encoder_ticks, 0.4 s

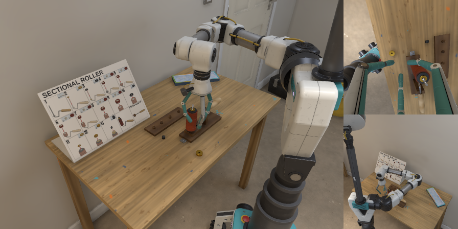R joints 96 41 -85 124 -87 95 -32, 372 -80 918, 1 0 -100, 42 -91 0, 44, tips 0 -28 199, 24 14 199, -25 14 199. Torso joints 286. Base. Camera 240 731 1555, 23 -77 -59, -96 -29 1
3139,2518,1085,3460,1061,3126,1683,44,0,-28,199,24,14,199,-25,14,199,286,0,0,2048

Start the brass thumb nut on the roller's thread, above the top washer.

3092,2465,1052,3469,998,3097,1521,44,0,-29,199,24,15,199,-25,15,199,286,0,0,2048
